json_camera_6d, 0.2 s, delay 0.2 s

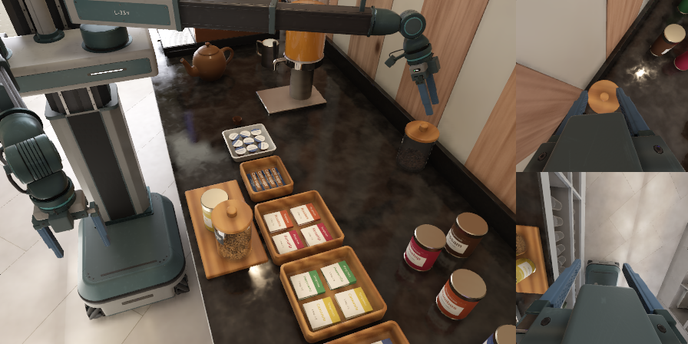R -357 150 767, 0 72 70, -95 22 -22, 80. L 495 -190 1071, 42 81 41, -54 59 -61, 54. Camera 828, 0 -72 -70
{"right": {"position": [-0.357, 0.150, 0.767], "rotation": [0.311, 0.662, -0.682, -0.950, 0.217, -0.222], "gripper": 0.080}, "left": {"position": [0.495, -0.190, 1.071], "rotation": [0.732, -0.036, -0.680, -0.536, 0.586, -0.607], "gripper": 0.054}}

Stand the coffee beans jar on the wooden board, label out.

{"right": {"position": [-0.357, 0.158, 0.776], "rotation": [0.311, 0.661, -0.683, -0.950, 0.218, -0.222], "gripper": 0.080}, "left": {"position": [0.495, -0.182, 1.080], "rotation": [0.732, -0.036, -0.680, -0.535, 0.587, -0.607], "gripper": 0.054}}
